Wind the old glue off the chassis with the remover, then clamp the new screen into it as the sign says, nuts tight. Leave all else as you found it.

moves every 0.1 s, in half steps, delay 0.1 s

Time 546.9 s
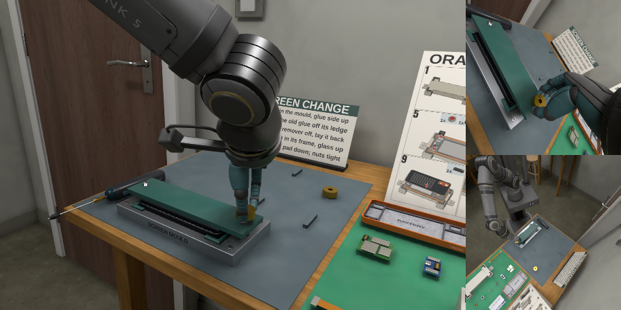C521 R505558352500600500522500598021t513522604i520555605m505555605e438469313

hold
R500496500
R500498500t501508498i499495499m500496499
Rt500503500i500498500m500499500
Rt500499500i500501500m500501500
Rt500499500i500501500m500501500
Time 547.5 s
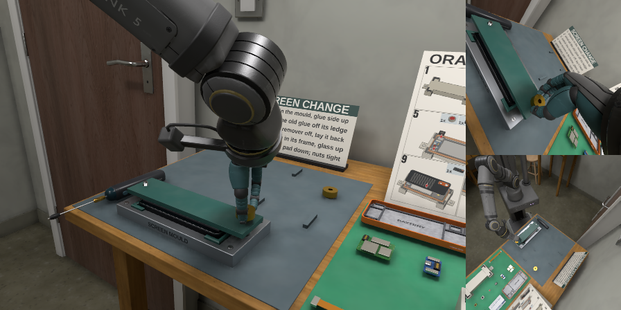C521 R505558352500600500522500598023t513521605i521556606m505556605e438469313

Rt500498500i500502500m500502500
Rt500498500i500503500m500503500
Rt500496500i500504500m500504500
Rt500498500m500503500
hold
Ri499501500
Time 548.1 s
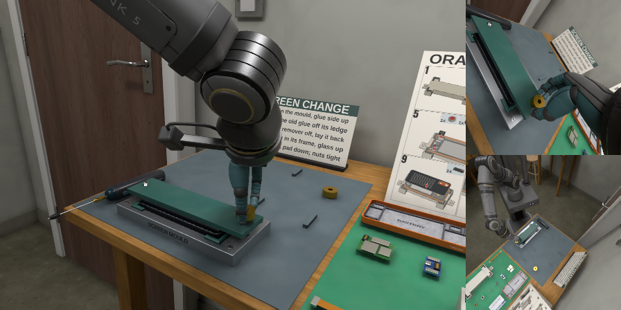C521 R505558352500600500522500598031t513517605i521560606m505560605e438469313

R498500499
R487502499t499501500
R475504498
R466502492
R473502486
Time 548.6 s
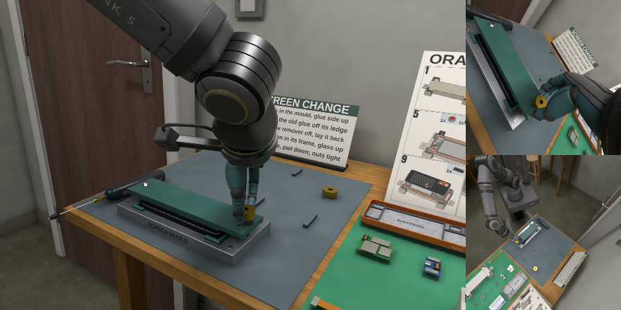C521 R503558352500600500522500598031t513518605i520561606m505561606e436468313

R521500476
R570500480
R581500504m500496499
R551502533m499493498
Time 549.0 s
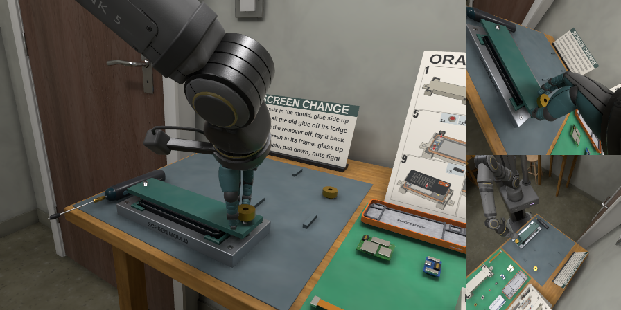C521 R504558350500600500521500598034t512518605i520563606m506566607e437469312

R480500546i499495499m500498500
R425500537i500498499
R421498496m500501500
R449500467t507504500
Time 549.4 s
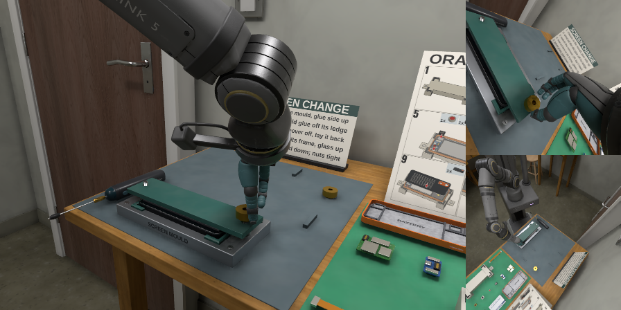C521 R508559354500600500522500598031t510517605i520561606m505560605e438469314

R522500453t505505499i500501500
R575500463t502502499
R582502501
R552502531t499499500m499494499
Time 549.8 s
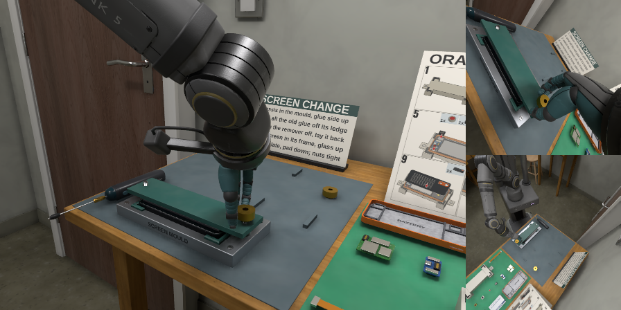C521 R502558350500600500521500598032t513518605i520560605m506565606e437469312

R479502548i499495500m500498500
R425498537i500498500
R419498496i500499500
R449498467t507504500
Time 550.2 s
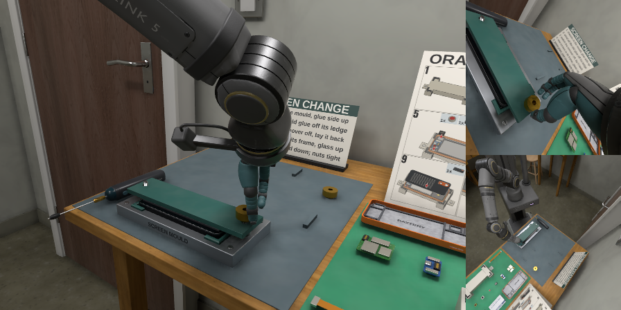C521 R506559354500600500522500598034t507514604i520560605m505560605e439469314

R522500453t504505500
R577502463
R582502501t500501500
R552502531
